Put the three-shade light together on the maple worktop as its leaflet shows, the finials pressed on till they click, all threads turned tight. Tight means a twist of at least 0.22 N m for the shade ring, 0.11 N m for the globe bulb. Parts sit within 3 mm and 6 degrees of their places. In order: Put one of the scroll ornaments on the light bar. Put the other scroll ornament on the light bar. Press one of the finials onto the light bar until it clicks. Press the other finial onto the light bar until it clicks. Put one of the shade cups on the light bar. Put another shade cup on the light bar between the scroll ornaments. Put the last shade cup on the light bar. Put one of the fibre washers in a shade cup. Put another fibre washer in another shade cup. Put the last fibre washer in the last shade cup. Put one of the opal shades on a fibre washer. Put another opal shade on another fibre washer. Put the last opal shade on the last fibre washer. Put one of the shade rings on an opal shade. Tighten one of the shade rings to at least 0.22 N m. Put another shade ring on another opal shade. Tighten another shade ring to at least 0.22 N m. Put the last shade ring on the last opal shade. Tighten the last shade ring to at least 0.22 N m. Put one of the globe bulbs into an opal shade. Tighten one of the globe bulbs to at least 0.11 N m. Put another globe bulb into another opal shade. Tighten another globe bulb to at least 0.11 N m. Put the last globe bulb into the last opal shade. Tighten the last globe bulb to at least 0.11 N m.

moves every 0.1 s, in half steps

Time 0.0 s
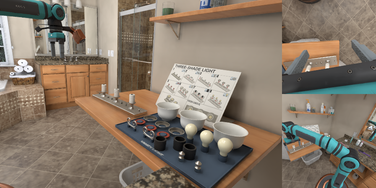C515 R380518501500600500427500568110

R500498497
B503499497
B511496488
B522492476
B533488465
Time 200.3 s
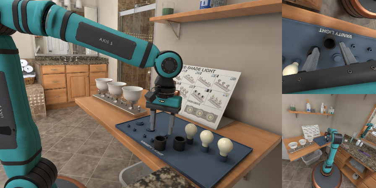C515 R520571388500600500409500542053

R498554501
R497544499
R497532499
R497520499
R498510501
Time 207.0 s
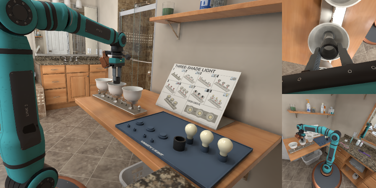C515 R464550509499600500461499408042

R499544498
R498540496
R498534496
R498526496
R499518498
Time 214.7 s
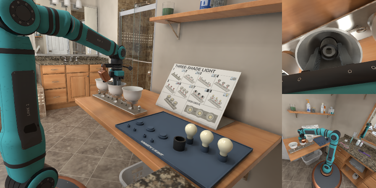C515 R464567509500600500546500411042

R499498497500634500500
R499498498500638500500
R500498496500638500500
R499498496500640500500
R499498496500640500500
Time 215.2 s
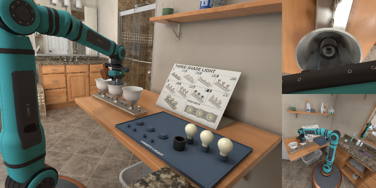C515 R464567509500600500457500410042

R500498496500640500500
R499498496500638500500
R499498497500638500500
R500498496500638500500
R499498496500638500500
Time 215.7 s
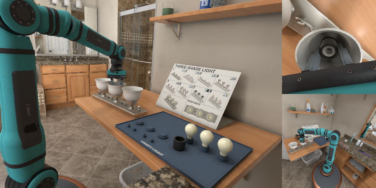C515 R464567509500600500400500502042

R498498496500640500500
R499498496500640500500
R498498496500640500500
R499498496500638500500
R498498496500638500500
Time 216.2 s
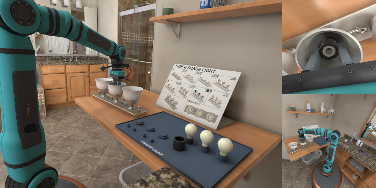C515 R464567509500600500452500588042

R497498496500638500500
R499498498500638500500
R498498496500638500500
R498498496500640500500
R499498496500640500500
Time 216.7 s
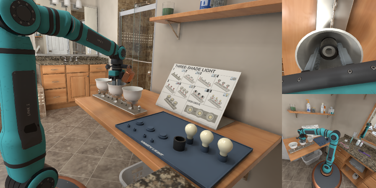C515 R464567509500600500552500585042

R498498497500638500500
R499498499500638500500
R499498497500638500500
R499498497500632500500
R498498498500592500500
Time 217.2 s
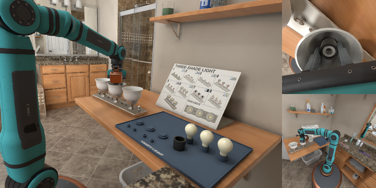C515 R464567509500600500600500498042

R498498498500548500500
hold
hold
hold
R500498498500464500510
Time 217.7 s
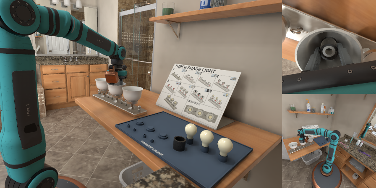C515 R464567509500600500597500478042

R500498498500428500508
R500498498500392500500
R498496498500374500500
R498496498500366498500
R499496497501362498500
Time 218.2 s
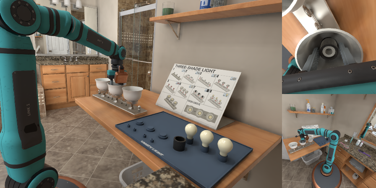C515 R464567509500600500587500550050

R499498497501362498500
R500498497500362500500
R498498497500362500500
R498496496500362500500
R498496498500362500500
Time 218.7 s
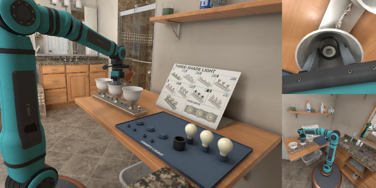C515 R464567509500600500500500600050

R500496498502362500500
R498498498502362500500
R499498497502362501500
R500498497500362500500
R499498499500362500500
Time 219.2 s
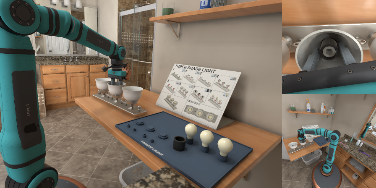C515 R464567509500600500414500551050

R499498498500362500500
R499496498500360500500
R500496498500360500500
R498496498500362500500
R499498497500362500500
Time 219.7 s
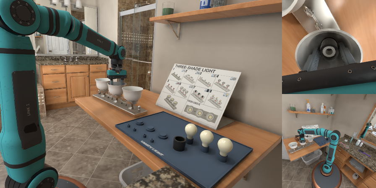C515 R464567509500600500413500450050

R499498497500362500500
R500498497500362500500
R499498498500362500500
R497498499500362500500
R498498498500362500500
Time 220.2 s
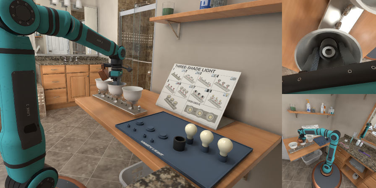C515 R464567509500600500499500400050

R498496498500362500500
R498496498498370500500
R499496497498410499500
R500498497500460500483
R500498497500522500500
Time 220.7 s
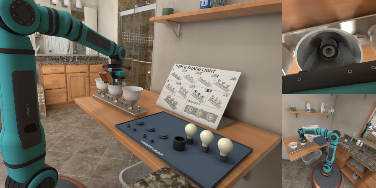C515 R464567509500600500571500430044

R499498499500566500500
R500498497500604500500
R500498497500624500500
R499498497500634500500
R499498498500638500500
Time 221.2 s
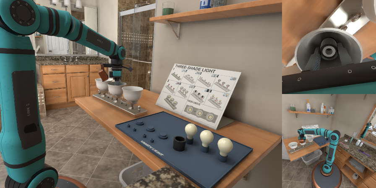C515 R464567509500600500508500400042

R500498498500640500500
R499498496500640500500
R499498496500638500500
R500498496500638500500
R499498496500638500500
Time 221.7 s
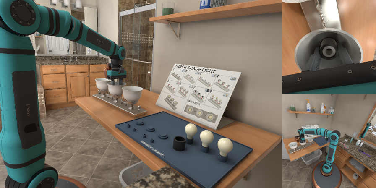C515 R464567509500600500418500443042

R499498497500640500500
R500498496500640500500
R499498496500640500500
R500498496500638500500
R499498496500638500500
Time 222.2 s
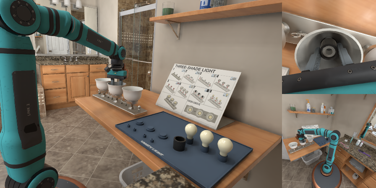C515 R464567509500600500410500543042

R498498496500638500500
R499498496500638500500
R498498496500638500500
R497498496500640500500
R499498498500640500500
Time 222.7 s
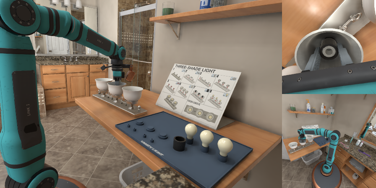C515 R464567509500600500492500600042

R498498496500638500500
R497498496500638500500
R499498496500638500500
R498498497500638500500
R499498499500638500500
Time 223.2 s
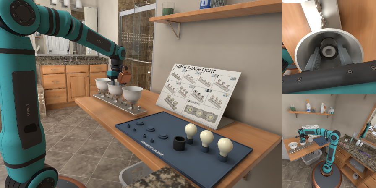C515 R464567509500600500582500557042

R499498497500638500500
R499498497500632500500
R498498498500592500500
R498498498500548500500
hold
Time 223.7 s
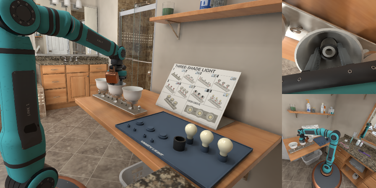C515 R464568509500600500598500479042

hold
hold
R500498498500484500510
R500498498500464500508
R500498498500428500500
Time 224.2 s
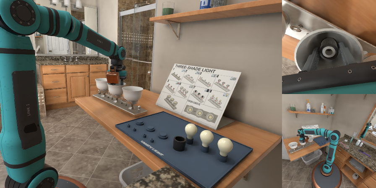C515 R464568509500600500600500490050

R500496498500398500500
R498496496500376500500
R498498498500368500500
R499498497500366500500
R498498499500366500500
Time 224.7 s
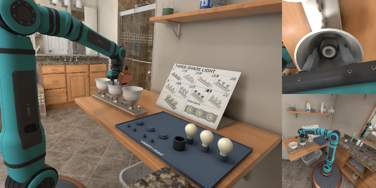C515 R464568509500600500567500574050

R497496497501366499500
R498496497502366499500
R498496496502366499500
R500498498500366500500
R500498498500366500500
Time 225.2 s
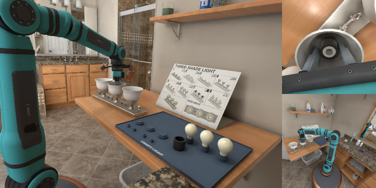C515 R464568509500600500472500596050

R498498498500366500500
R499498497500368500500
R499498497500368500500
R499498499501366501500
R499496498501366502500
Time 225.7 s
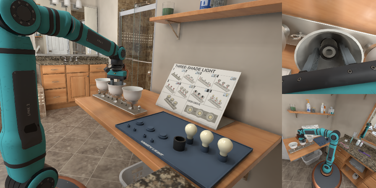C515 R464568509500600500404500528050

R499496498500366500500
R500496498500366500500
R498498498500366500500
R498498498500374500500
R499498497500414500500
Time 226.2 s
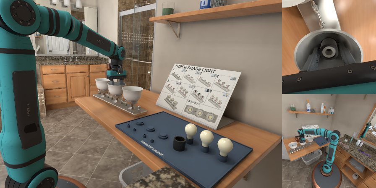C515 R464568509500600500424500435050

R500498497502462501483
R500498497501518501500
R499498499500558500500
R499496499500596500500
R498496499500620500500
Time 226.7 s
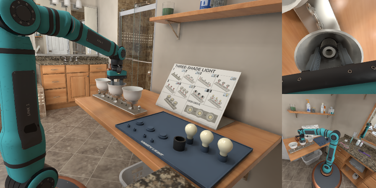C515 R464568509500600500409500459041

R499496497500634500500
R499496497500638500500
R498498498500638500500
R500498498500638500500
R499498498500638500500
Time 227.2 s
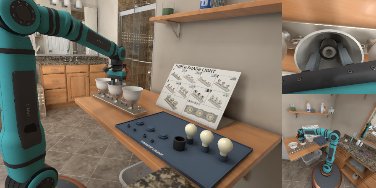C515 R464568509500600500418500558041

R499498498500638500500
R500496497500638500500
R500496497500638500500
R499498497500638500500
R498498498500638500500
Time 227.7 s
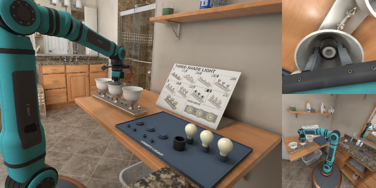C515 R464568509500600500509500600041

R500498498500640500500
R499498496500640500500
R500496496500638500500
R499496496500630500500
R500496497500594500500
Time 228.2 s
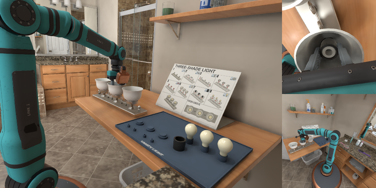C515 R464568509500600500588500547042

hold
hold
hold
hold
R499498497500504500511
hold
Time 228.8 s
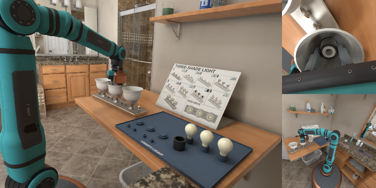C515 R464568508500600500594500535045

hold
hold
R498494499
R498478499
R499456497
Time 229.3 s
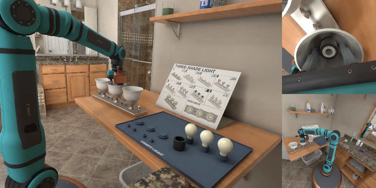C515 R464567509500600500594500533053

R499428497
R499406496
R500400494500498500500
R505408487500496500500
R515432469500488500500
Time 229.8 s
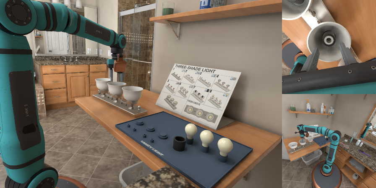C515 R464549508500600500594500534053

R527456450500482500500
R541478426500472500500
R555494406500464500500
R564502393500458500500
R567506386501456498500
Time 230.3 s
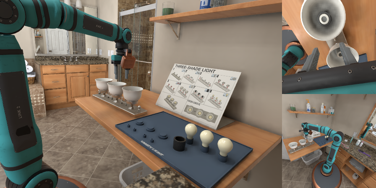C515 R474544492499600500584500553053

R568508385499454497500
R568508384500454497500
R568508385498454499500
R568508385499454499500
R567512383499454499500
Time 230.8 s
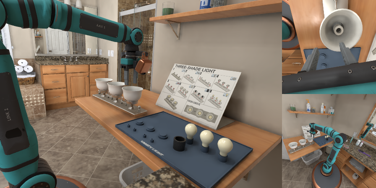C515 R489546468499600501561500579053

R567514384499456498500
R567518385499456498500
R569522387499456498500
R569526386499454498500
R568526386499454498500
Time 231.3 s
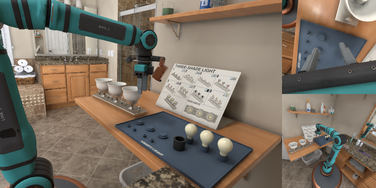C515 R503551443499600501532499595053

R568526387497456499500
R568526386498456499500
R568526386498456498500
R567526387498454498500
R566526386498454498500
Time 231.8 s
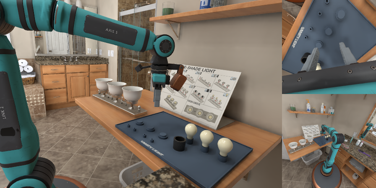C515 R518557419499600501498499600053

R568526387498456498500
R568524390498456498500
R563524394498458498500
R555526408498464498500
R545526424499470498500
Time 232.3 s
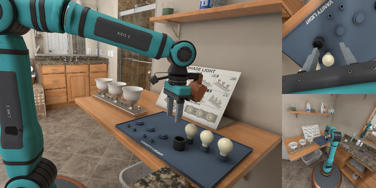C515 R532562396500600501467499594053

R531524447498478499500
R520520467498486499500
R510512483
hold
hold
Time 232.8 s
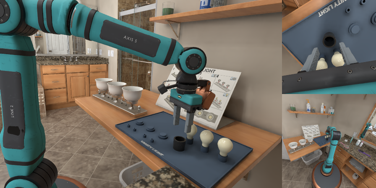C515 R537566388500600500457500590053

hold
hold
hold
R497498501
R496498503
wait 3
R497514501
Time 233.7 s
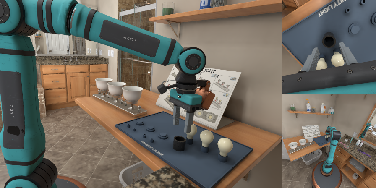C515 R537567389500600500457500590053

R497532501
R497550501
R500556500
R499554502
R500546500
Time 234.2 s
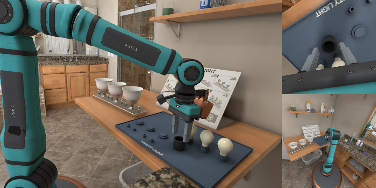C515 R537576389500600500457500590053

R497532501
R498520499
R497510501
hold
hold
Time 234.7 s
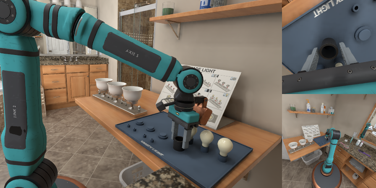C515 R537582389500600500457500590053

hold
R498496499500500500460
R498498499500500500460
R498498499500500500460
hold
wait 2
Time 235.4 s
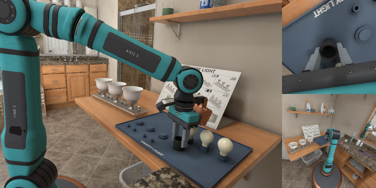C515 R537582389500600500457500590041

R495480506500498500500
R491462515500494500500
R480444537500486500500
R467440558500478500500
R456442581500468500500
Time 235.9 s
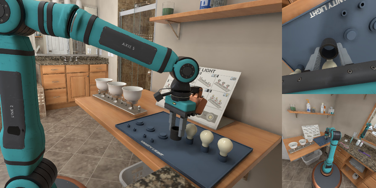C515 R533573396500600499449500586041

R447444599502462501500
R443446609502460501500
R441448610502458501500
R441450610502458501500
R440448608503458500500
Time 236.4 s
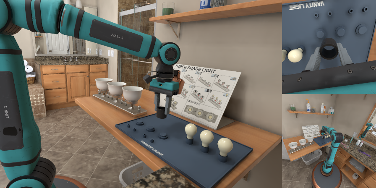C515 R522562419500600499425501566041

R442448610503458500500
R440448610503458500500
R440450611501458502500
R441450611501458502500
R442450610501458502500
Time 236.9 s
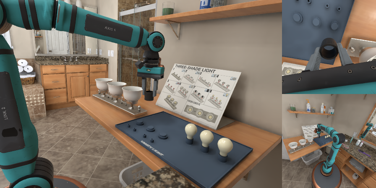C515 R509551443500600499408501540041

R441450610501456502500
R440454610503456501500
R439460612503456501500
R439474612502458501500
R442490610500458502500
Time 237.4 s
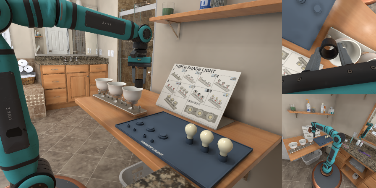C515 R496543467500600500400500508041

R449506596500464500500
R458516580502470500500
R470518556502480500500
R480518535502486502500
hold
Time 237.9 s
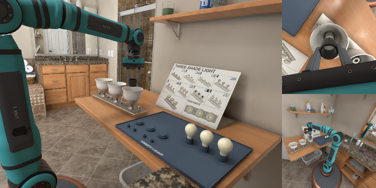C515 R489546481500600500401500490041

R495504506
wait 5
R498498496
hold
hold
hold
R500514498
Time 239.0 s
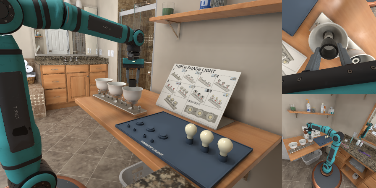C515 R489547481500600500401500489041

R500530498
R500542498
R498544498
R498540498
R498534498
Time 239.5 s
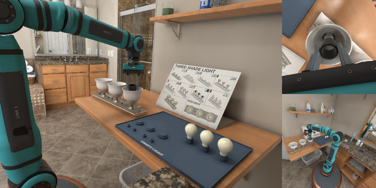C515 R489555481500600500401499489041

R498526498
R498518498
hold
hold
hold
